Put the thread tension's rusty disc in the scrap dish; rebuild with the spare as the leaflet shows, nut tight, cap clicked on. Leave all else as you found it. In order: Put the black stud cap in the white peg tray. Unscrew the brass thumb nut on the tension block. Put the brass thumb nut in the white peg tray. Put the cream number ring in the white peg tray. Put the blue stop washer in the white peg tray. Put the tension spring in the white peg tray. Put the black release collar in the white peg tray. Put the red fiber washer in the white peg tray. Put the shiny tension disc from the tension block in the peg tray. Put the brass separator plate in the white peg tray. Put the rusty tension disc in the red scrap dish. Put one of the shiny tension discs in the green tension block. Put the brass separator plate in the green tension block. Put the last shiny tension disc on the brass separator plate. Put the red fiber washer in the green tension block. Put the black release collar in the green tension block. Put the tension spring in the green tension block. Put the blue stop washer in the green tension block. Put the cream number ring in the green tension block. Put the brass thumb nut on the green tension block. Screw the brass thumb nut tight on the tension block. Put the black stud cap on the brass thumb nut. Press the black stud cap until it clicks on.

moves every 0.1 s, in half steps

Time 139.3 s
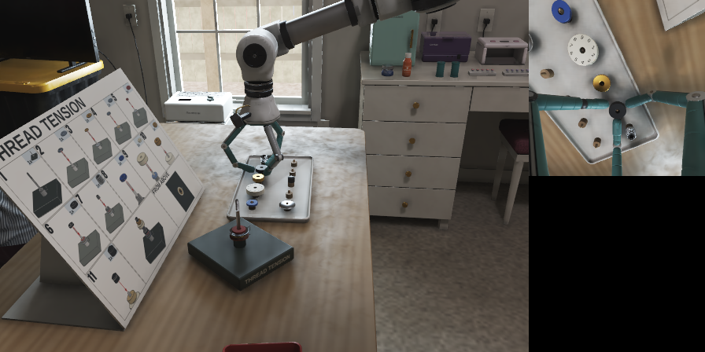C527 R495626494500600500457500590032t500478667i520511667m481511667e579523490

hold
Rt500499501m499500501
R501490496t500499501
R501482496
R502470499
R503458497500502500500
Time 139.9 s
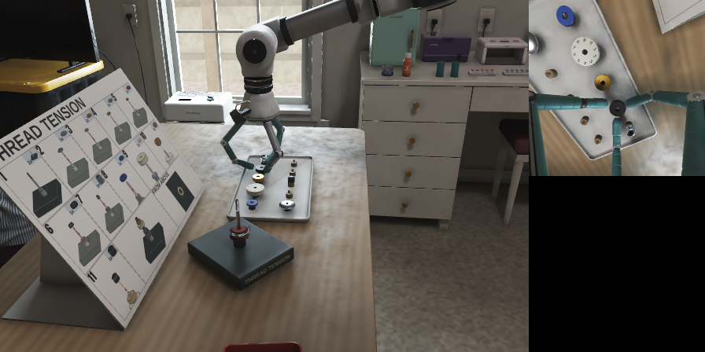C527 R495623494500600501457500590033t500477667i520511667m480511668e579522491

R502442486498512499500
R497430470498526499500
R493430440500538500500
R491436415500544500500e489470501
R489448392500546500500
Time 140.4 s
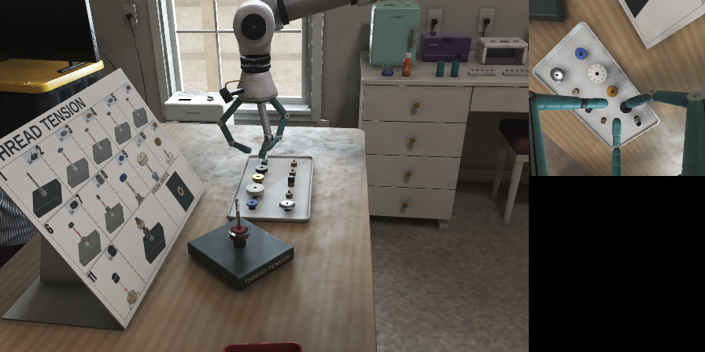C527 R494611486500600500475500597033t500477667i520511667m480511668e580516493

R489458383500548500500
R488464379500548500500
R488464379500548500500
R488466379500548500500
R488466381498548499500
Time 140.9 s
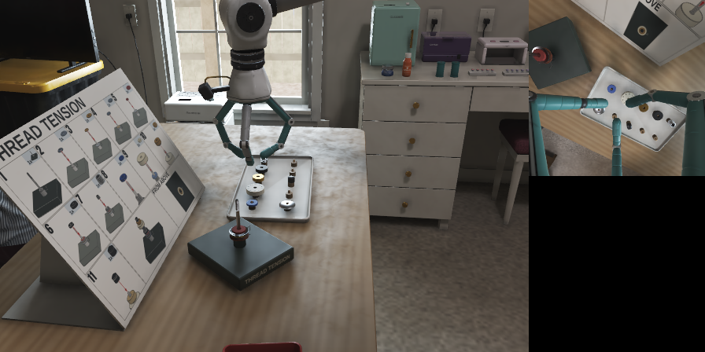C527 R491603461500600501510500599033t500477667i520511667m480511668e574513489

R488466379498548499500
R486464379498548499500
R488466379500548500500
R488466381500548500500
R488472385500546500500
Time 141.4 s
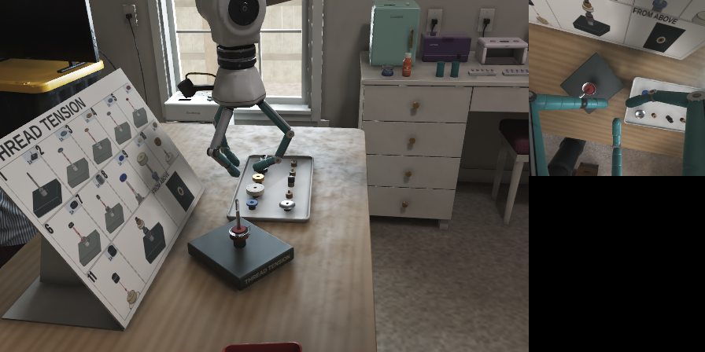C527 R487596433500600500548500588033t500477667i520511667m480511668e563512481

R489478392500544500500
R492496413500542500500
R496514437500538500500
R499524465500530500500
R500522484500524500500
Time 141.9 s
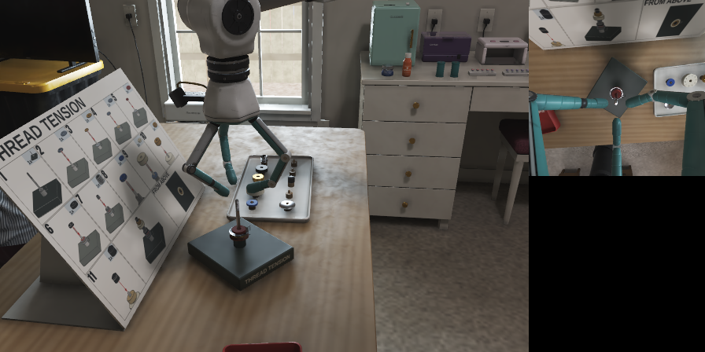C527 R486597418500600500571500571033t500477667i520511667m480511668e556513472

R502514494
hold
hold
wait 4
R501512498t500501500m501500500
R501528498t500503498i496498498m504498498
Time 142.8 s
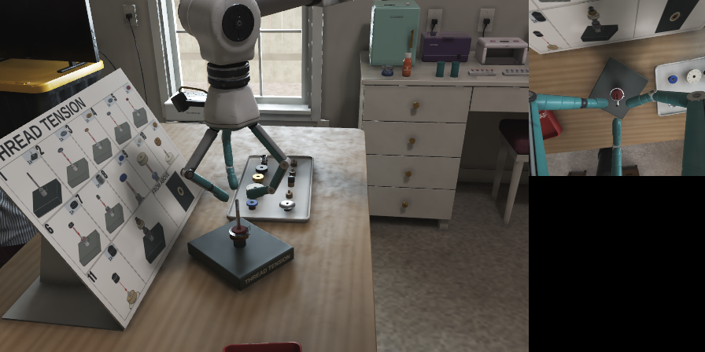C527 R486599418500600500574500568033t500477667i520511667m480511668e555514472

R501554498t500502500i498499500m502499500
R501570498t500502499i498499499m502499499
R503570497t500505498i495497498m506497498
R503558497t500501500i499500500m501499500
R503538497t500503499i496498499m504497498
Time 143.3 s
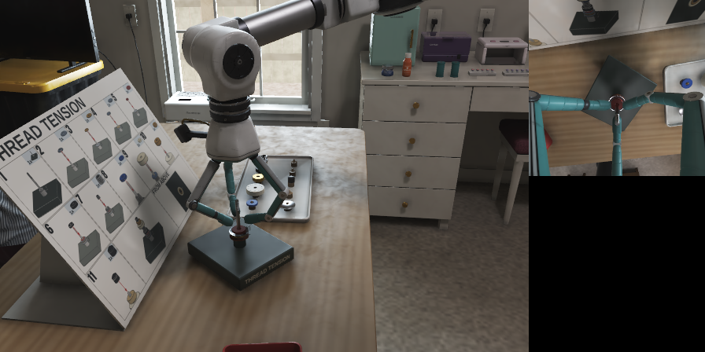C527 R486612418500600500574500568021t500483665i515509665m486508666e555521470

R501522498t500498502i502501502m497501502
hold
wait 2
R503498497
hold
hold
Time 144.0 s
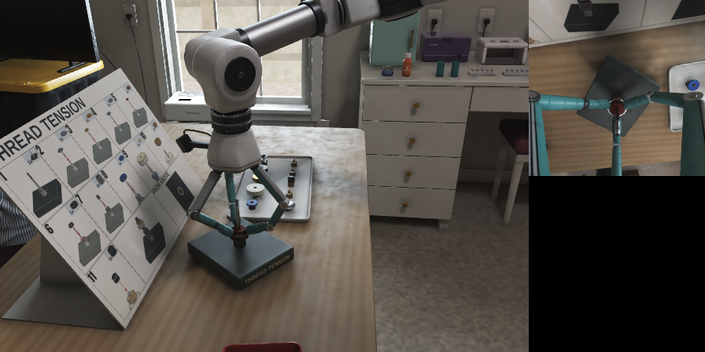C527 R486615418500600500574500568026t500481667i517509667m483509667e556522469

hold
Rt500502500i498499500m503499500
Rt500505500i496498500m504498500
Rm504498500
Rt500505500i496498500m504498500
Rt500501500i500499500m501500500
Rt500503498i496497498m505497497
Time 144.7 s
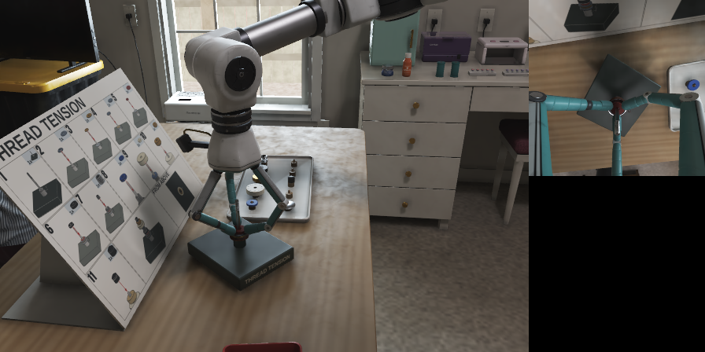C527 R486615418500600500574500568017t500486668i514508667m487508668e556522469

Ri495497497
Rt500504498i494497497m505497497
Rm506497498
Rt500504498i493497497m507497497
Rm508496496
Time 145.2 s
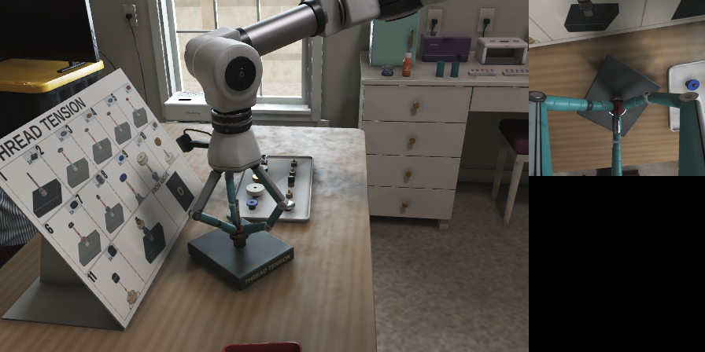C527 R486615418500600500574500568016t500487666i514507667m487507667e556522469

Rt500505498i492496496
Rt500506497i491495495m509495495
R501494498
R501484498t500507496i489494494m511494494
R501464498
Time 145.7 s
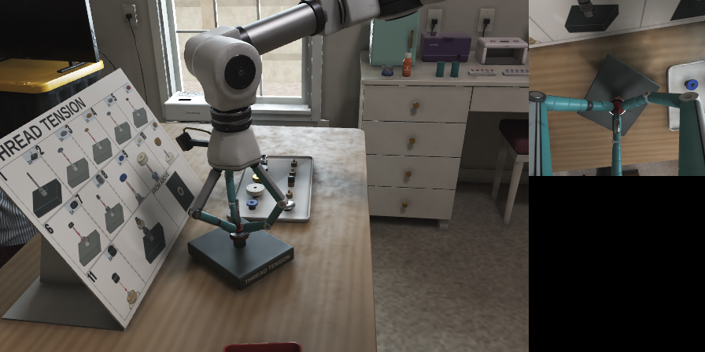C527 R486614418500600500574500568016t500487666i514507667m487507667e556522469

R501442498t500508496i488494494m512493493
R502422499
R501408498
R510414511
R520432536e523460537
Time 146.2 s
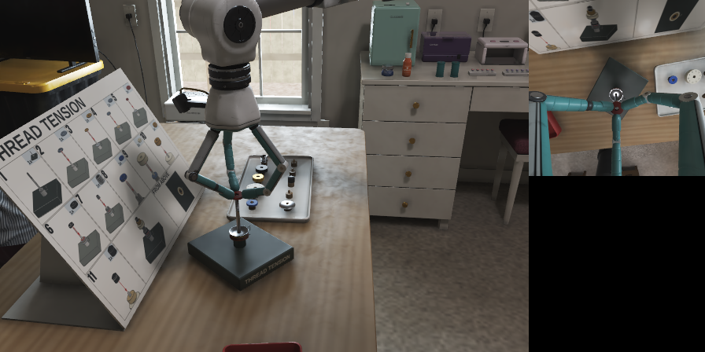C527 R486599418500600500574500568016t500487666i513507667m487507667e556515472

R532462566500498500500
R543492590
R550514602501496498500
R553526607501496498500
R552528609501496498500
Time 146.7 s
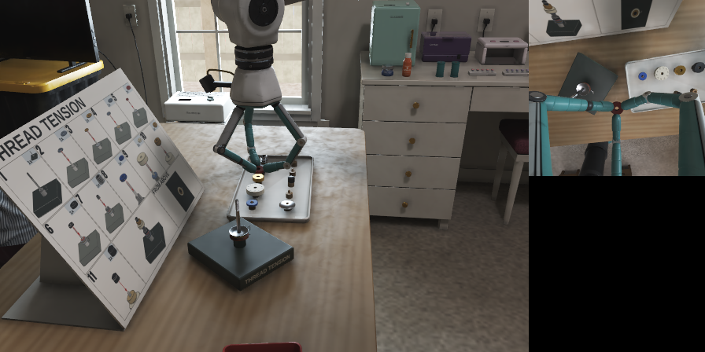C527 R495598440500600500572500569016t500487666i513507667m487507667e568512485

R555530607
R553532607500496500500
R551538604500496500500
R546550593500496500500
R537568574500496500500
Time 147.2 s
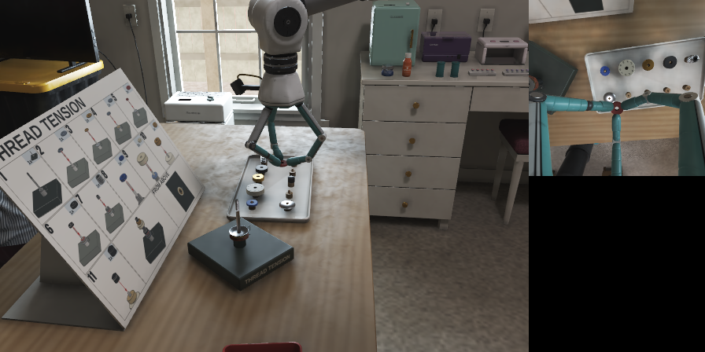C527 R506607462500600500570500571016t500487666i513507667m487507667e585514496

R525576548
R514576524
R508560510502498501500
R504542501
R502522499502498501500i489493494m513494493
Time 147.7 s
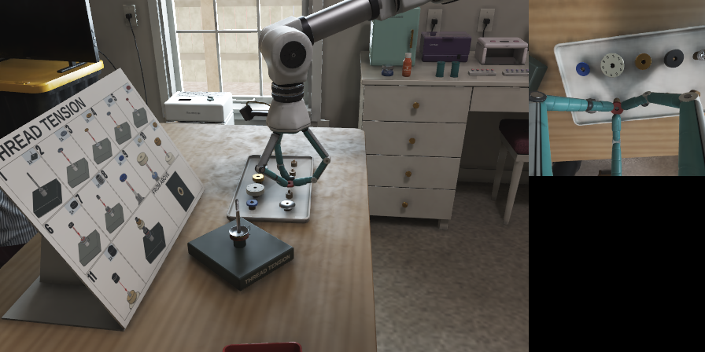C527 R509620467500600500569500572016t500487666i513507667m487507667e588519496

hold
hold
hold
R501498496
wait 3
R502502499
R502508499
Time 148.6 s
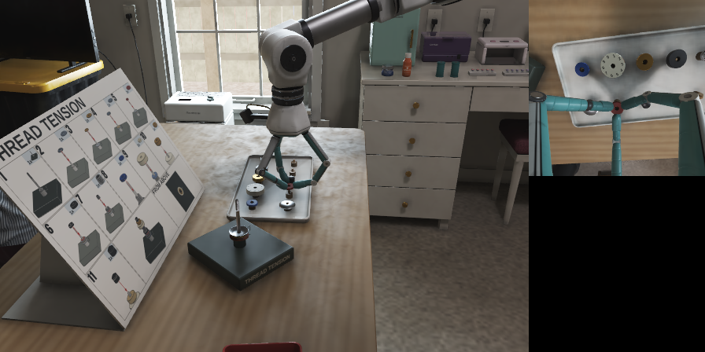C527 R509622467500600500569500573016t500487666i514507667m487507667e588520496

R503512497
R503512497
R501508496
R501506498
hold
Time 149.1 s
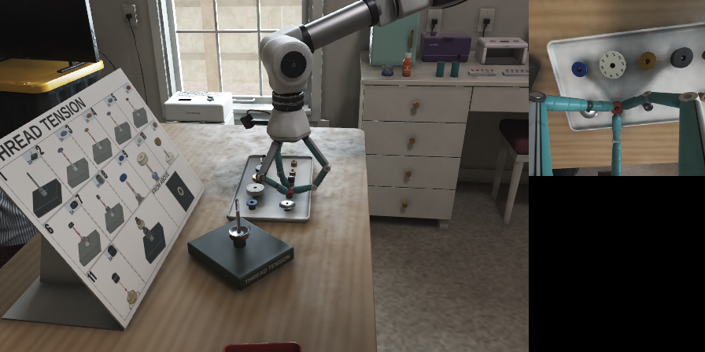C527 R509625467500600500569500573016t500487666i514507667m487507667e587521495

hold
hold
Rt500506497i491495496m510496495
Rt500502499i497498499m503498499
Rt500499500i501500500m499500500
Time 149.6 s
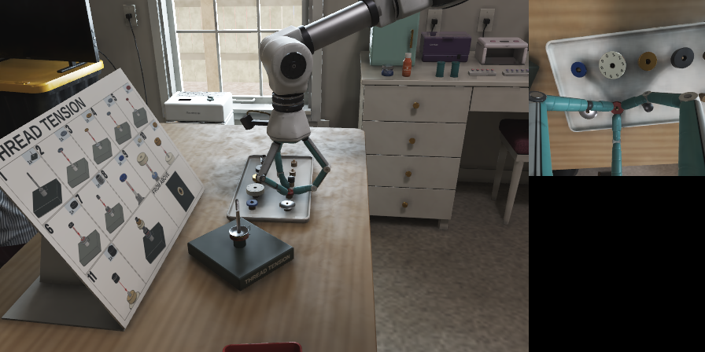C527 R509625467500600500569500573016t500487666i514507668m487507667e587521495

Rt500498500i501501500m499501500
Rt500497500i502501500m498501500
Rt500495500i504503500m496503500
Rt500490501i508505500m492505500
Rt500491501m492505500
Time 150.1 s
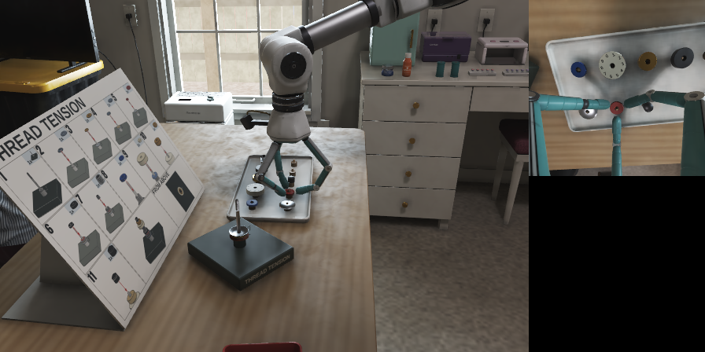C527 R509625467500600500569500573031t500478667i520511668m481511667e587521495

hold
hold
Ri500501500
R502492499
R502486499t500499500
R501474498
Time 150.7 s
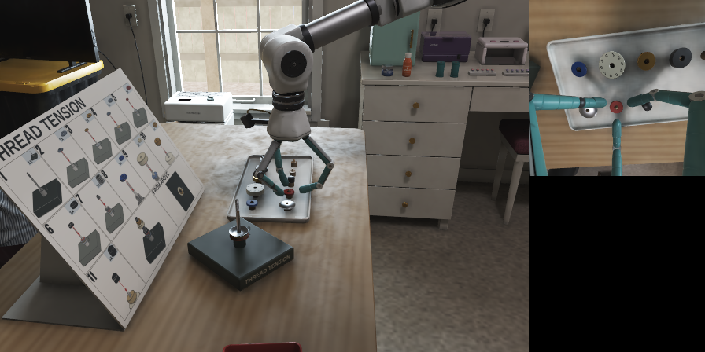C527 R509624467500600500569500573039t500475667i522513668m477513668e588521495

R501464496
R500446494
R497428487500502500500e502468509
R486412465e489464503
R476408442500504500500e472464495
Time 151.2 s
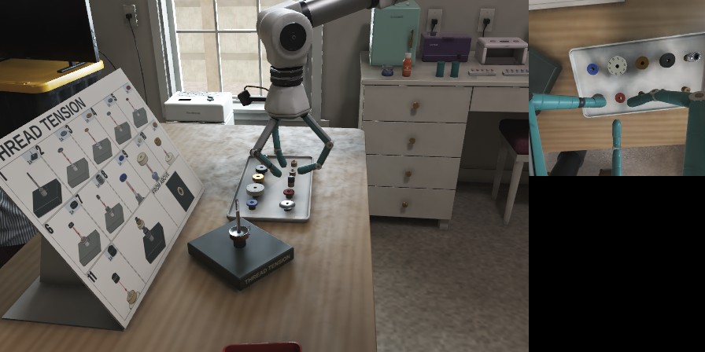C527 R507610464500600500569500572039t500474667i522513668m477513668e588516497

R464422416
R454440399500504500500
R451454388500504500500
R449460386500504500500
R450464384500504500500
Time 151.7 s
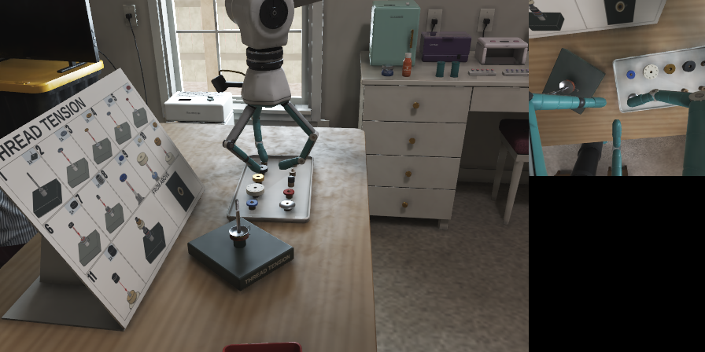C527 R497599443500600500571500570039t500474667i522513668m477513668e574512490

R448464383500504500500
R451468388500504500500
R453476395500504500500
R464496416
R475514438500502500500
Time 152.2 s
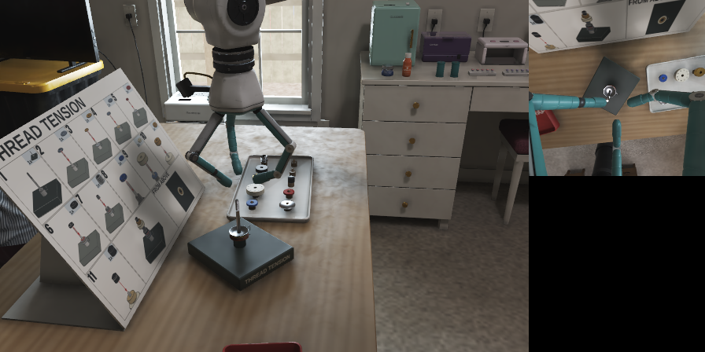C527 R488594422500600500573500568039t500474667i522513668m477513668e558512476

R487524463500502500500
R494522484
hold
R502506499
R503500497
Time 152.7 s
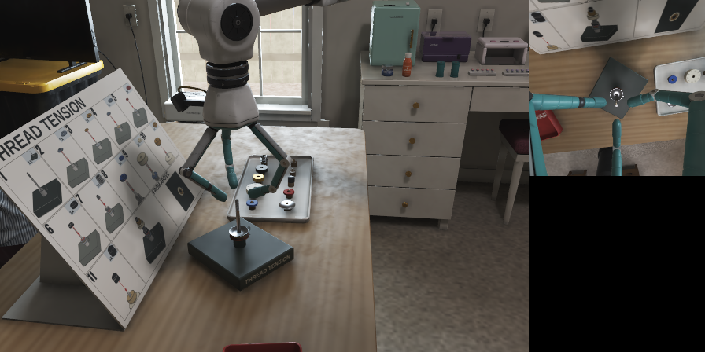C527 R486598418500600500574500568039t500474667i522513668m477513668e555514472

hold
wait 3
R501506498
R501518498
R501540496
R501554496
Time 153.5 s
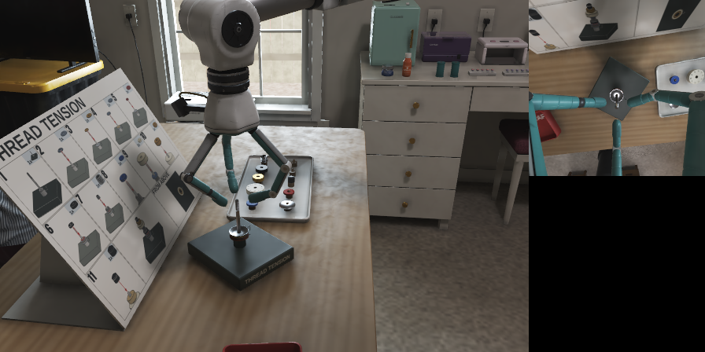C527 R486602418500600500574500567039t500474667i522513668m477513668e555516472

R503562497
R502562499
R502552499
R502542499
R501526498
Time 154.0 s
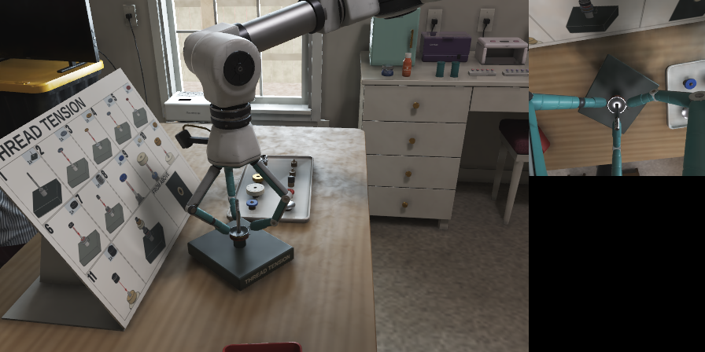C527 R486614418501600500574500568039t500474667i522513668m477513668e555522469

R501514498
R501506496
hold
hold
hold
Rt500502500i498498500m503499500
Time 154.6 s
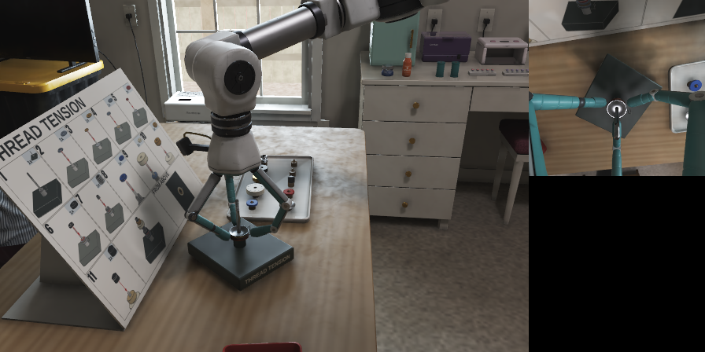C527 R486616418500600500574500568039t500474667i522513668m477513668e556523469

Rt500505500i496497500m504498500
Ri496497500m504498500
Rt500505500i496498500m504497500
Rt500505500i495498500m504497500
Rt500501500i499500500m504497500
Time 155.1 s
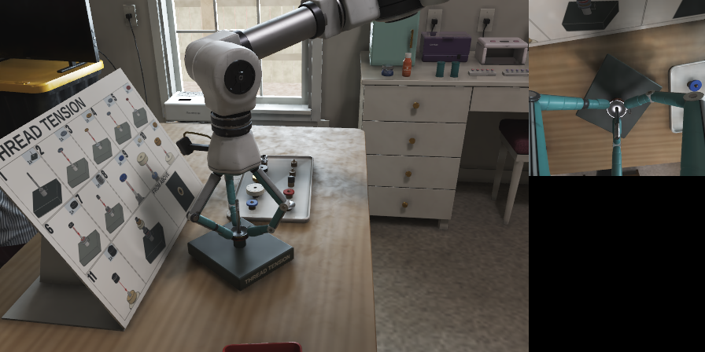C527 R486616418500600500574500568028t500480667i518510668m482510668e556523469

Rt500502499i496498498m504498498
Rt500503498i495497497m505498497
Ri495497497
hold
Rt500502499i495497497m504498497
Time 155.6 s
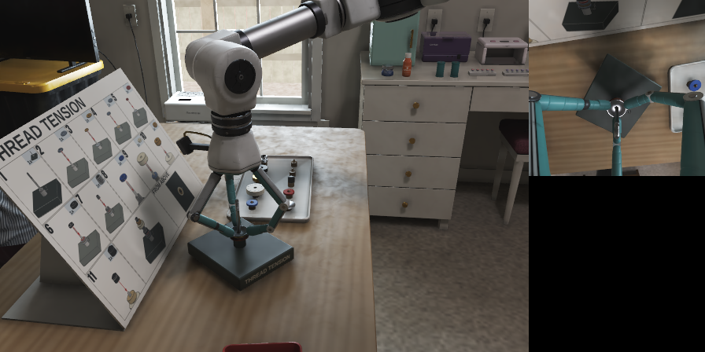C527 R486616418500600500574500568025t500482666i517510667m484509667e556523469

Ri494497497m505497497
Rt500503499i493496497m506497497
Rt500504498
Ri492495496m508496496
R501498498t500505498i491495496
R501488498t500506497i490494495m509495495
R502476499
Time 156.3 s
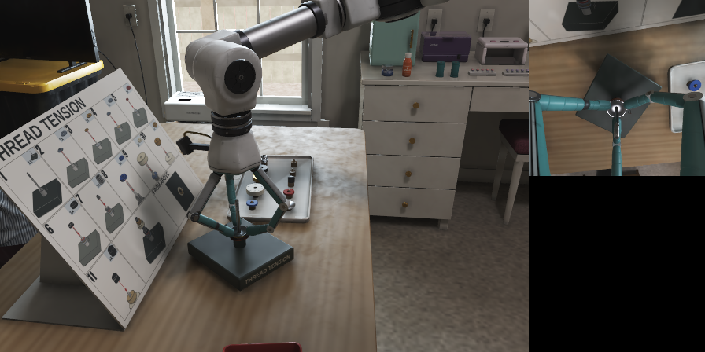C527 R486616418500600500574500568024t500482666i516510667m483509667e556523469

R502452499t500507496i489494494m511495494
R503432497
R501412498
R502402501
R509416521
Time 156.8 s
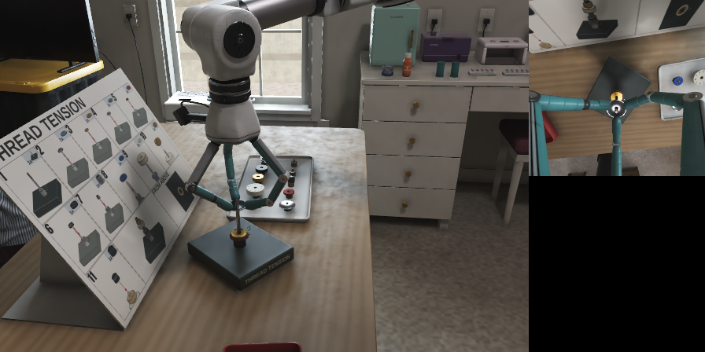C527 R486602418500600500574500568024t500482665i516510667m483509666e556516472

R519440546
R529474578500498500500
R539500597
R542518608500496500500
R542526610e568500557
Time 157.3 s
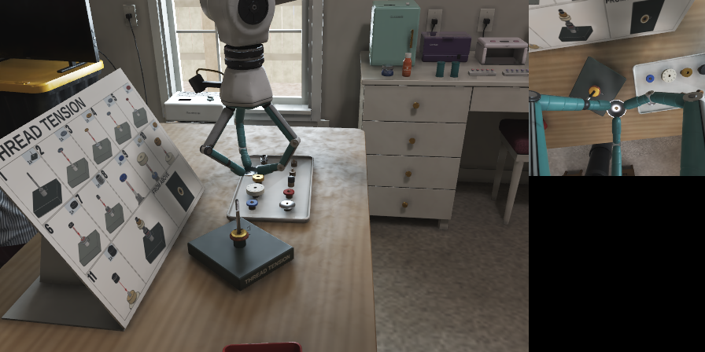C527 R492596434500600500573500568024t500482665i516510667m483509666e566512483

R540528610501496498500
R540528610
R542528610i490493494m511495495
R542528610500498500500
R542528610
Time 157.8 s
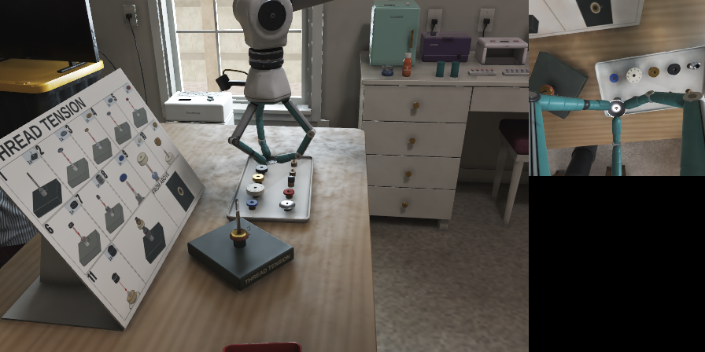C527 R500603459500600500572500570024t500482665i516510667m483509667e580513493

R542528608502496501500
R542528608
R540530608502496501500
R538536601
R533544589
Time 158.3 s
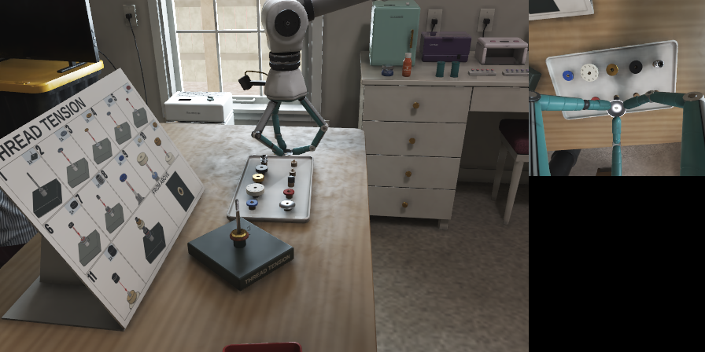C527 R509610483500600500570500572024t500482665i516509667m483509667e593514499

R525554562500498500500
R515556537
R508546517502498501500
R503530505
R502516499
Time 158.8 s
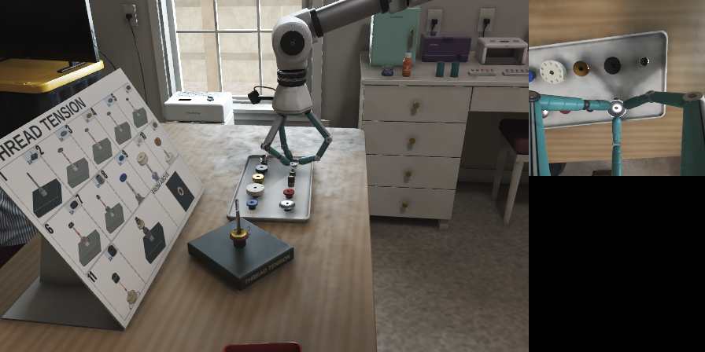C527 R512621492500600500569500572024t500482665i516509667m483509667e596518499

hold
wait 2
R501496496
hold
hold
R501502498
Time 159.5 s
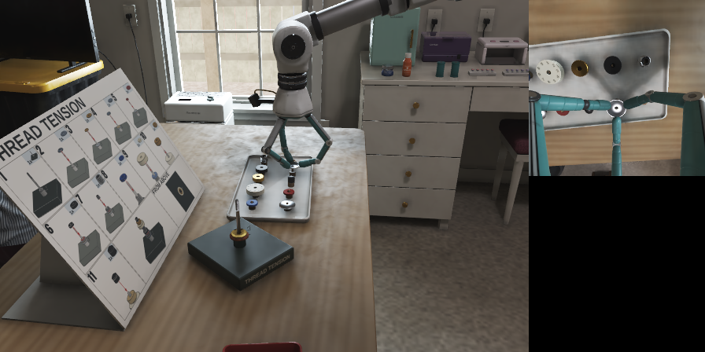C527 R512622492500600500569500573024t500482665i516509667m483509667e596518499

R501506498
R502510499
R502510499
R502510499
hold
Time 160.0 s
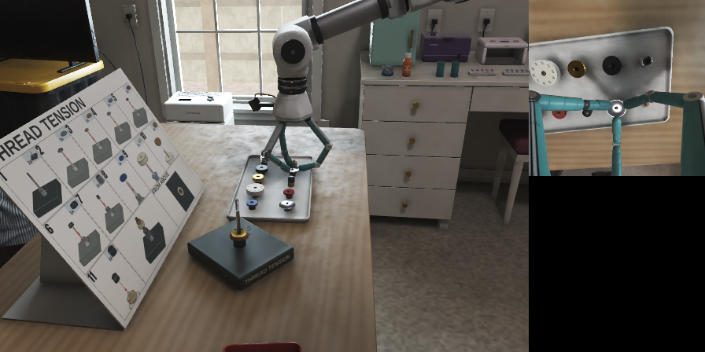C527 R512624492500600500569500572024t500482665i516509667m483509667e595520499

R501502496
R503500497
hold
hold
hold
Rt500506497i492494496m508497497
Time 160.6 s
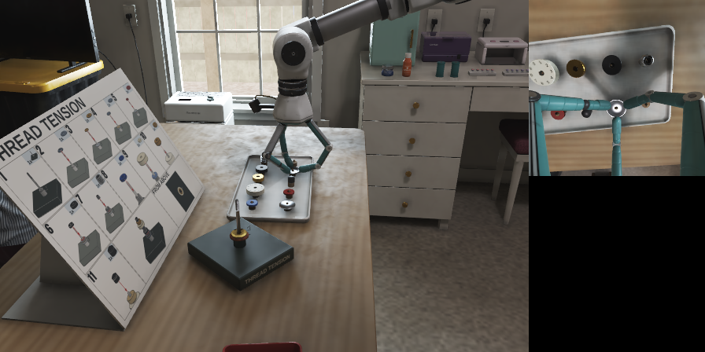C527 R512625492500600500569500573024t500482665i516509667m483509667e595520499

Rt500502499i497498499m503499499
Rt500499500i501500500m499500500
Rt500498500i501501500m499501500
Rt500497500i502501500m498501500
Rt500497500i503502500m497502500
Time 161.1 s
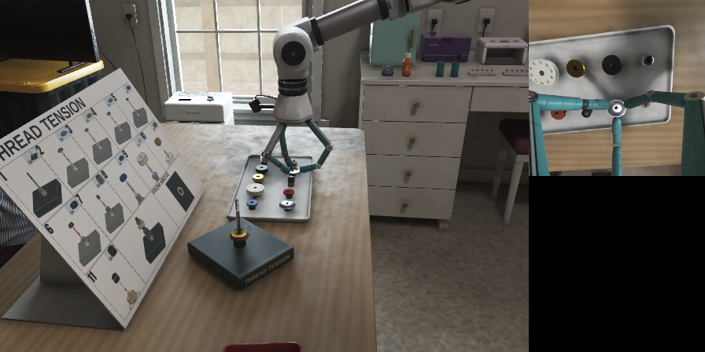C527 R512625492500600500569500573028t500480666i518510667m482510667e595520499

Rt500496501i504502500m496502500
Rt500496501i503502500
hold
Rt500498501
R501496498m499501501
R501492498
R501484496
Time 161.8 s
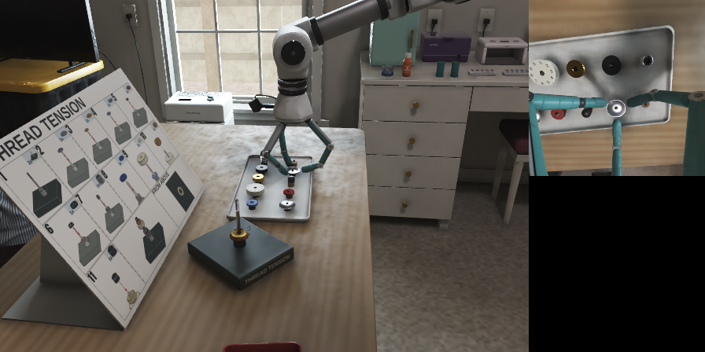C527 R512625492500600500569500573037t500475667i521512667m478512668e595520499

R501474496
R501462496
R497448487
R491436471e497472505
R482434442498502499500
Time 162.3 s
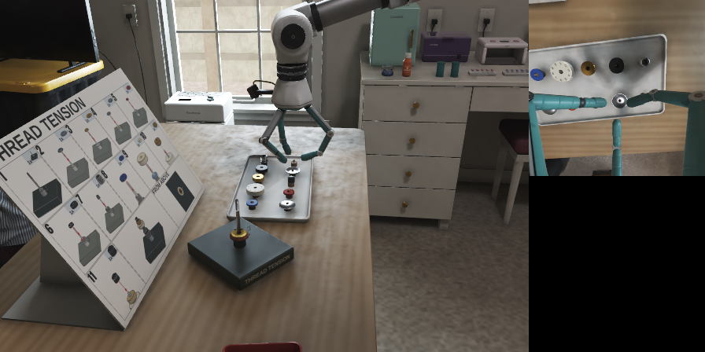C527 R511617491500600501569500572038t500475667i521512667m478513668e596516500

R472440416
R465450396
R461458387500502500500
R460462382500504500500
R460464382
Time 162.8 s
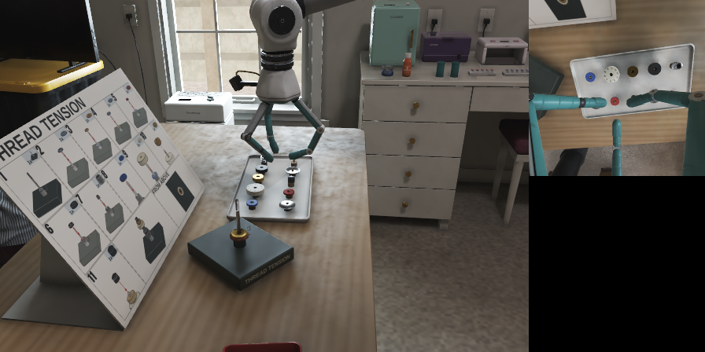C527 R503606467500600500570500571038t500475667i521512667m478513668e587513497

R460464382500504500500
R462464383
R462464383
R462464385500502500500
R460466384500504500500e431492449
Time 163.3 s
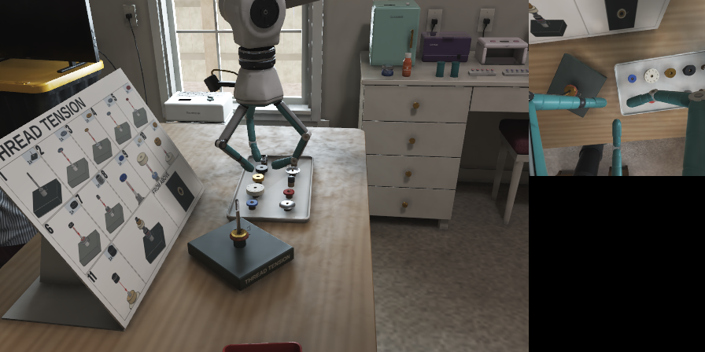C527 R494598442500600500572500570038t500475667i521512667m478513668e572513488

R460466384e430488445
R463470387
R466476394500502500500
R473496414
R481514437500502500500
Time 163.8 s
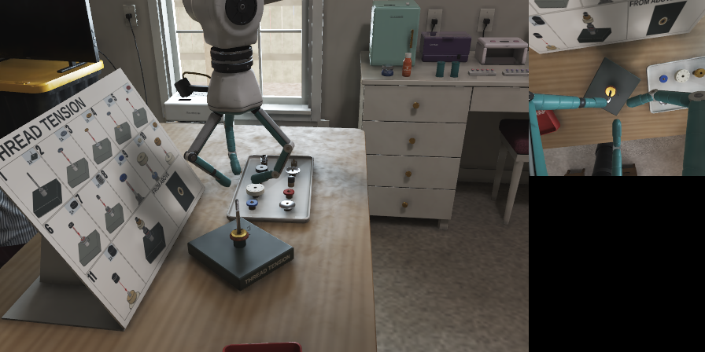C527 R487595421500600500573500568038t500475667i521512667m478513668e557511475

R491524464500502500500
R498522485
R501514496
hold
hold
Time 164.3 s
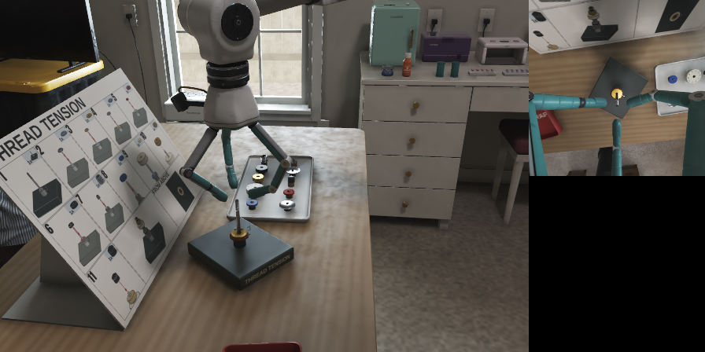C527 R486598418500600500574500568038t500475667i521512667m478513668e555514472

hold
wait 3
R501508496t500505500i496498500m505497499
R501522496m505497499
R501542496t500505500i496498500m504498500
R501558498t500501500i499499500m501500500
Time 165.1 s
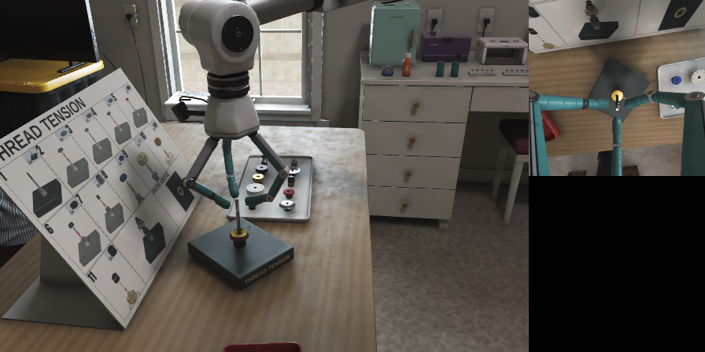C527 R486603418500600500574500568027t500480667i517510667m482510667e555515471

R502564499t500504498i496497498m504497498
R502562499t500501500i499499500m501499500
R502548499t500504498i495497498m505497498
R501534496t500500501i500501501m500501501
R501518498i501501501
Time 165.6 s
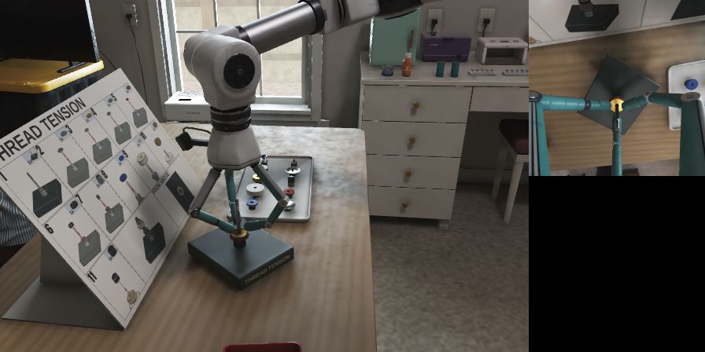C527 R486614418501600500574500568019t500483666i514508666m486508666e555521469

R501508498m498501502
Rt500499501
hold
hold
R503506497
R503514497
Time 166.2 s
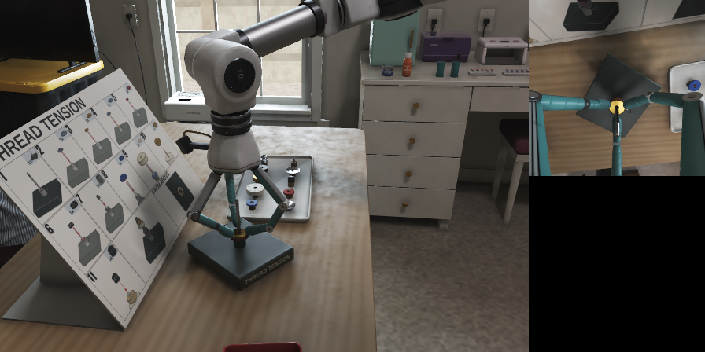C527 R486616418500600500574500568024t500482668i516509667m484509668e555522469

R503514497
hold
hold
Rt500503500i501500501
Rt500505500
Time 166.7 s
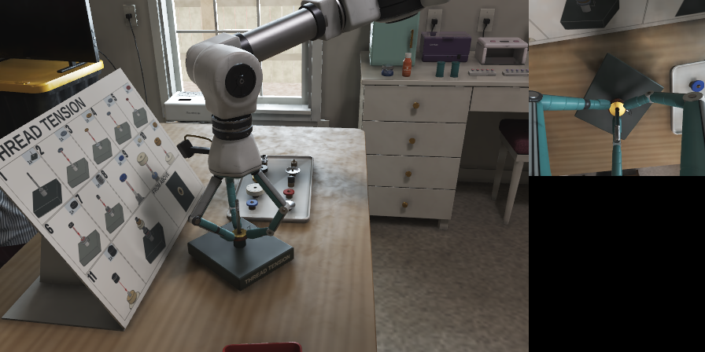C527 R486618418500600500574500568024t500482668i516510667m484509667e555523469

R501500498t500502499i498499500m502499499
Rt500503497i495497498m505497497
hold
R502498499
R501494498t500501500m504499499
R501492498t500501500m504499499
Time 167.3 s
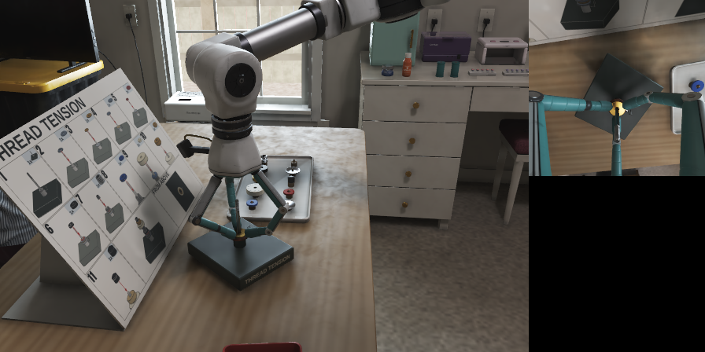C527 R486617418500600500574500568019t500485666i515508666m486507666e555523469

R501488498
R503484497
R503484497
R501488496
hold
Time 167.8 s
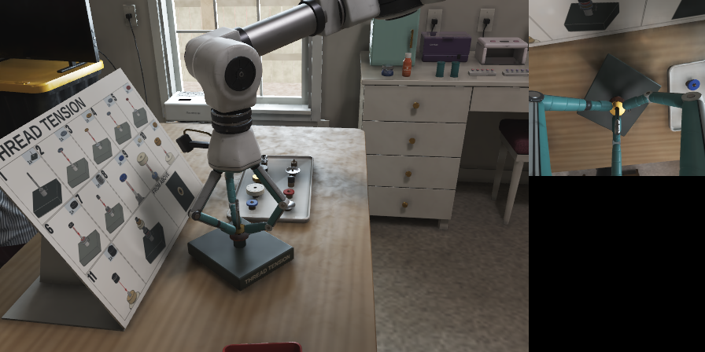C527 R486615418500600500574500568019t500485666i515508666m486507667e555522469

R501496498
hold
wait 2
R501488496
R501476496
R501454496
